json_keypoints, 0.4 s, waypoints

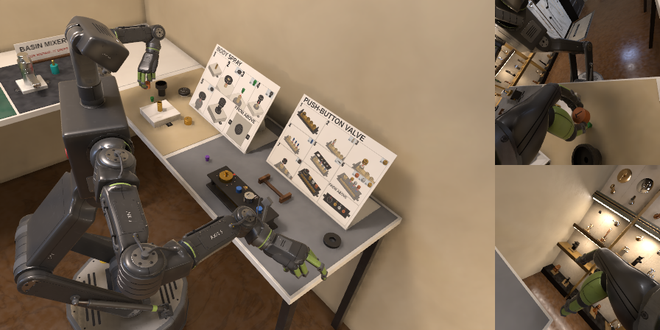R 463 -543 128, 37 -29 -88, 58 -66 47, 95, tips 15 -9 124, 24 99 126, 6 103 126, -10 40 66, -21 40 59. L 246 570 92, -1 1 -100, 57 82 0, 26, tips 15 -24 124, 24 -66 125, 6 -66 125, -10 -41 56, -22 -41 51. Base. Camera 37 -1032 1037, 32 68 -66, 93 -36 8
{"right": {"points": [418.4, -507.9, 233.9, 429.7, -504.7, 101.3, 497.1, -581.0, 155.2], "thumb": [14.8, -9.2, 123.9], "index": [23.7, 98.6, 126.5], "middle": [6.4, 103.3, 125.7], "ring": [-9.7, 40.2, 65.8], "little": [-21.1, 39.5, 58.9]}, "left": {"points": [246.8, 569.3, 211.8, 259.2, 589.1, 91.8, 232.9, 550.9, 91.7], "thumb": [14.9, -24.4, 124.2], "index": [23.7, -65.8, 125.2], "middle": [5.9, -65.6, 125.1], "ring": [-9.6, -41.5, 56.4], "little": [-21.6, -41.3, 51.1]}, "base": [0.0, 0.0, 0.000]}

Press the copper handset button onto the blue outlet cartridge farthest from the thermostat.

{"right": {"points": [418.2, -508.8, 233.6, 429.3, -505.1, 100.8, 497.1, -582.0, 155.1], "thumb": [15.0, -8.7, 123.8], "index": [24.1, 102.8, 125.8], "middle": [6.3, 104.1, 125.6], "ring": [-9.7, 39.5, 65.8], "little": [-20.9, 39.5, 59.1]}, "left": {"points": [260.6, 457.8, 246.1, 266.7, 472.3, 126.1, 254.4, 443.8, 126.1], "thumb": [17.0, -44.6, 119.1], "index": [22.7, -54.8, 122.2], "middle": [5.9, -55.6, 122.2], "ring": [-10.6, -43.4, 55.5], "little": [-21.0, -40.6, 51.8]}, "base": [0.1, 0.0, 0.000]}
